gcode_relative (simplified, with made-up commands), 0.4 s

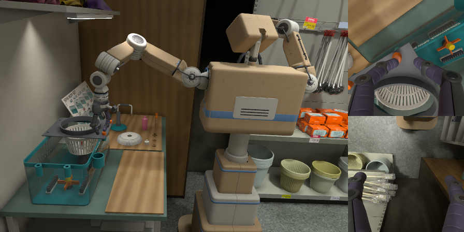R 390 -119 474, 0 0 -100, 0 100 0, 126, tips 0 -74 146, 0 74 147. L -118 675 226, 4 3 -100, -86 50 -2, 24, tips 0 21 146, 0 -20 146. Base. Camera -1134 435 711, 93 -7 -37, -5 -100 7

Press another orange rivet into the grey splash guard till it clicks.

T1 G91 G1 X0.9 Y-1.0 Z-0.4
T2 G91 G1 X0.6 Y-1.0 Z-12.3 A0.0 B0.0 C0.0 S24.2
